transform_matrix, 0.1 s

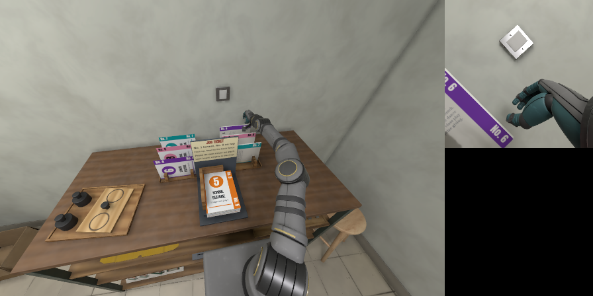R 786 -131 209, 60 2 -80, 80 3 60, 19, tips 13 23 105, 18 55 106, 3 55 105. Base. Camera 23 144 695, 73 -13 -67, -17 -99 0
matrix: -0.037 0.800 0.599 0.786 0.999 0.029 0.023 -0.131 0.001 0.600 -0.800 0.209; gripper: 0.019; thumb: 0.013 0.023 0.105; index: 0.018 0.055 0.106; middle: 0.003 0.055 0.105
base: 0.000 0.000 0.000

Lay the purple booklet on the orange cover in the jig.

matrix: -0.063 0.814 0.577 0.795 0.998 0.047 0.042 -0.109 0.007 0.579 -0.815 0.204; middle: 0.004 0.055 0.105
